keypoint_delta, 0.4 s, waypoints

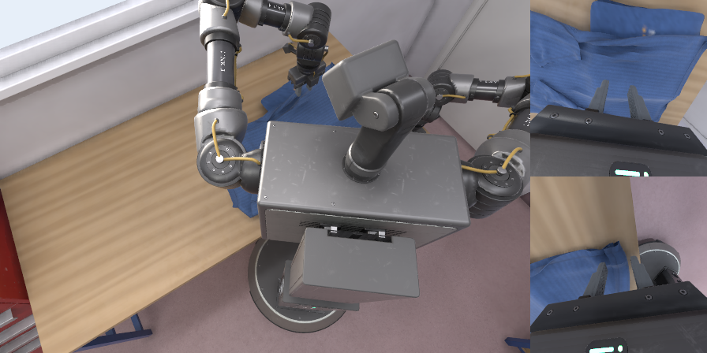R 470 979 585, -4 100 6, 52 7 -85, 42. L 117 818 692, 1 99 12, 86 -7 50, 35. Base. Camera 1021, -2 91 41, 100 2 0

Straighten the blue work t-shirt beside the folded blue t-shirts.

R501529506502501495502498495 L500500500 B500500500
